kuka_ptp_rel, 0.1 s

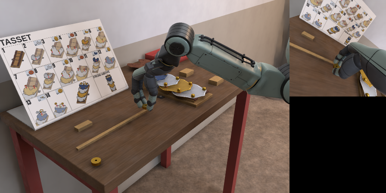R joints -45 -4 121 -26 -90 41, 436 251 855, -1 0 -100, 100 -3 -1, 17, tips 20 37 149, 31 72 150, 8 74 150, -13 52 68. Torso joints 660. Base. Camera -190 783 1277, 69 -58 -43, -65 -76 -1

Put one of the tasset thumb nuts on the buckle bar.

PTP_REL {A1 4.63, A2 0.16, A3 0.37, A4 3.78, A5 1.68, A6 -6.44}
GRIP(1.2)
SET_ring({ring_x 0.0, ring_y -0.1, ring_z -1.0})
